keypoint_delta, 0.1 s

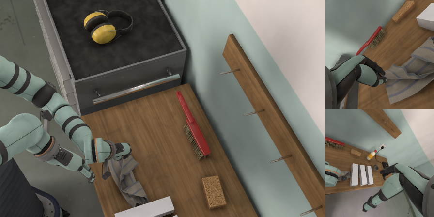R -161 1030 391, 0 100 0, 92 0 -38, 81, tips 13 -10 103, 18 89 104, 3 90 105. L -52 1355 569, -5 100 8, -85 0 -53, 5, tips 13 -31 105, 18 -48 106, 3 -48 106. Camera 2244, 6 87 50, 100 -7 0

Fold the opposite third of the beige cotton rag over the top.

R500500501 L513507506480499486530500501t500515500i500485500m500486500
